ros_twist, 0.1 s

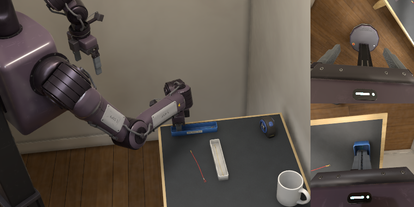R 524 -135 817, 0 0 -100, 64 77 0, 2. L 307 61 1172, 0 0 -100, 0 -100 0, 110. Camera -349 -1135 2134, 46 59 -66, 73 -67 -10

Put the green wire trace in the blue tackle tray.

right_twist: {linear: {x: 0.000, y: 0.000, z: 0.000}, angular: {x: 0.00, y: 0.00, z: 0.00}}
right_gripper: {position: 0.009}
left_twist: {linear: {x: 0.000, y: 0.000, z: 0.000}, angular: {x: 0.00, y: 0.00, z: 0.00}}
left_gripper: {position: 0.110}
